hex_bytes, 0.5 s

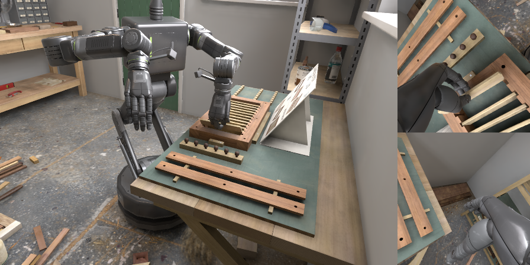R -141 347 734, 0 100 0, 20 0 -98, 96, tips 15 -12 123, 21 106 124, 4 106 125, -13 107 122, -28 104 102. L 107 457 947, 29 84 45, 36 -53 77, 0, tips 15 -39 124, 23 -55 125, 6 -55 125, -10 -43 56, -22 -42 51. Base. Camera 1333, 2 47 88, 100 -5 0

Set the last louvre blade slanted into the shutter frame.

8008008008008008000008008008008008008008008008008008008008008008008068158237D6801804FFF800800800800800800800800800800800800800800800800800800
